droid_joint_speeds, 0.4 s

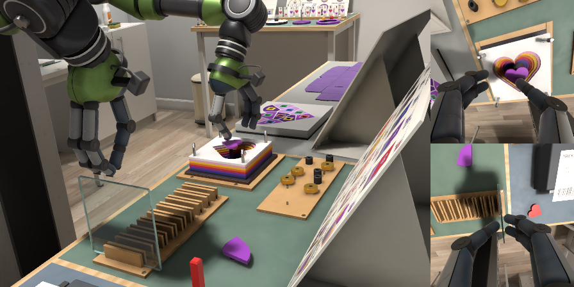R joints 4 -9 105 36 -97 91, 407 -188 167, 0 -7 -100, 0 -100 7, 7, tips 0 -13 145, 12 11 147, -12 11 147. L joints 3 -5 89 30 -96 68, 406 198 84, 4 12 -99, -32 -94 -13, 45, tips 0 32 145, 12 -31 147, -12 -31 147. Torso joints 827. Base. Camera 850 -637 414, -48 80 -36, 87 49 -8

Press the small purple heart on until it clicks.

[0.00, 0.00, 0.00, 0.00, 0.00, 0.00, 0.95, 0.000, 0.000, 0.000, 0.000, 0.000, 0.000, 0.000, 0.000, 0.000, 0.00, -0.01, 0.02, -0.02, 0.04, 0.07, 0.64, 0.000, 0.000, 0.000, 0.000, 0.000, 0.000, 0.000, 0.000, 0.000, 0.000, 0.000, 0.000, 0.000]
